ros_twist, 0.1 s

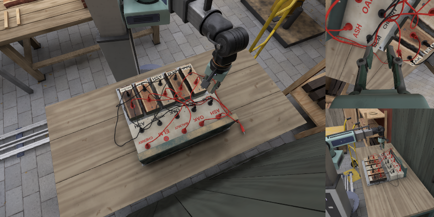R 244 -573 1016, -5 -5 -100, -74 67 0, 30. Base. Camera 14 -905 1606, 5 41 -91, 99 -13 -1

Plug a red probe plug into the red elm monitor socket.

twist: {linear: {x: 0.217, y: -0.087, z: -0.055}, angular: {x: -0.51, y: 0.39, z: 0.32}}
gripper: {position: 0.030}
cmd_vel: {linear: {x: 0.000, y: 0.000}, angular: {z: 0.00}}
